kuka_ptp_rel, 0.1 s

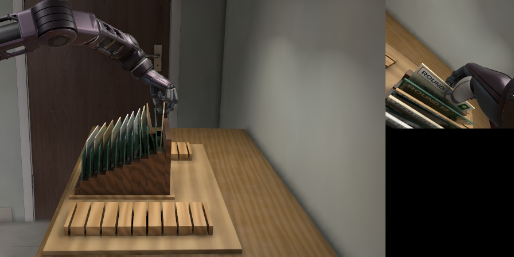R joints 111 4 -118 75 -106 63 -97, 620 45 224, 8 -6 -100, 99 -8 8, 8, tips 12 29 105, 20 50 105, 5 50 105, -8 34 55, -18 33 49. Torso joints 652. Base. Camera 574 -1237 521, 10 96 -26, 100 -9 4

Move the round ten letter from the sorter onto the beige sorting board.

PTP_REL {A1 0.53, A2 0.10, A3 0.33, A4 0.11, A5 0.47, A6 0.39, A7 -0.38}
GRIP(7.8)
